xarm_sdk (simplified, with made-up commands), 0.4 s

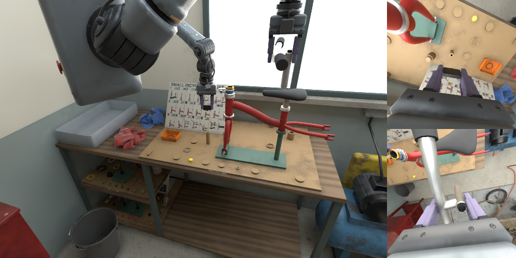R 514 -240 539, 0 0 -100, 64 -77 0, 61. L 478 139 246, 1 0 -100, -76 65 -1, 41. Base. Camera -79 -694 698, 42 75 -50, 85 -52 -6
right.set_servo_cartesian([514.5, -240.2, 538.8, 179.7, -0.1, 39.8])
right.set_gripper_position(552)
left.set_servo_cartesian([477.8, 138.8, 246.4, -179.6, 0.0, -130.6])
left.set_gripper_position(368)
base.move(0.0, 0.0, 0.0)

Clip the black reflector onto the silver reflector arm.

right.set_servo_cartesian([514.8, -240.3, 540.7, 179.8, 0.0, 39.9])
right.set_gripper_position(461)
left.set_servo_cartesian([478.3, 133.6, 342.1, -179.8, 0.0, -118.8])
left.set_gripper_position(278)
base.move(0.1, 0.2, 0.0)
